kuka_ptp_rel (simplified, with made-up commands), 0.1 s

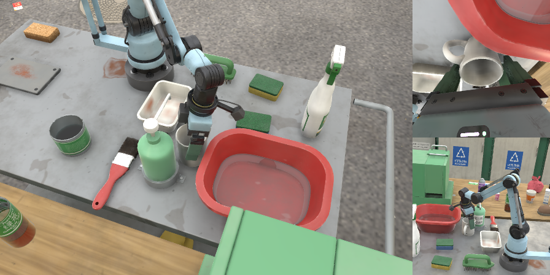R joints -50 20 130 -11 96 117, 263 247 76, 9 -20 -98, 92 39 0, 94. Camera 724 454 741, -57 -20 -79, -33 94 -1

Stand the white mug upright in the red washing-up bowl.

GRIP(66.6)
